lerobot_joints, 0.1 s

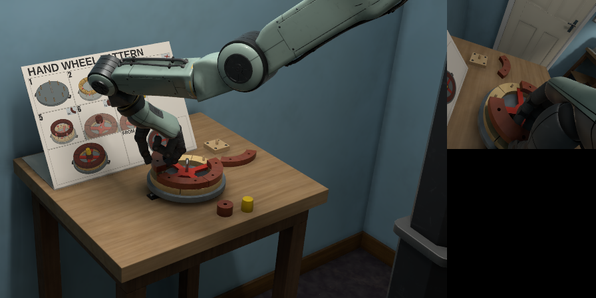R joints -33 41 38 -26 -104 144, 611 216 84, 13 -1 -99, -33 -94 -3, 23, tips 19 36 148, 30 79 150, 8 79 149, -13 51 67. Torso joints 839. Base. Camera -701 858 854, 75 -48 -45, -51 -86 6
{"j1.pos": -33.0, "j2.pos": 41.4, "j3.pos": 37.7, "j4.pos": -26.1, "j5.pos": -103.6, "j6.pos": 144.2, "grip.pos": 20, "thumb_x.pos": 19.5, "thumb_y.pos": 36.2, "thumb_z.pos": 148.2, "index_x.pos": 30.2, "index_y.pos": 78.8, "index_z.pos": 149.5, "middle_x.pos": 8.2, "middle_y.pos": 78.5, "middle_z.pos": 149.4, "ring_x.pos": -13.4, "ring_y.pos": 51.1, "ring_z.pos": 67.1, "t1.pos": 839.1, "forward.pos": 0.0, "left.pos": 0.0, "turn_left.pos": 0.0}

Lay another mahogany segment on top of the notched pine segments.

{"j1.pos": -33.1, "j2.pos": 42.7, "j3.pos": 34.3, "j4.pos": -26.1, "j5.pos": -102.3, "j6.pos": 145.0, "grip.pos": 8, "thumb_x.pos": 22.6, "thumb_y.pos": 65.6, "thumb_z.pos": 137.4, "index_x.pos": 28.6, "index_y.pos": 64.4, "index_z.pos": 145.2, "middle_x.pos": 7.2, "middle_y.pos": 64.4, "middle_z.pos": 143.9, "ring_x.pos": -13.4, "ring_y.pos": 51.2, "ring_z.pos": 67.0, "t1.pos": 839.2, "forward.pos": 0.1, "left.pos": 0.0, "turn_left.pos": 0.0}
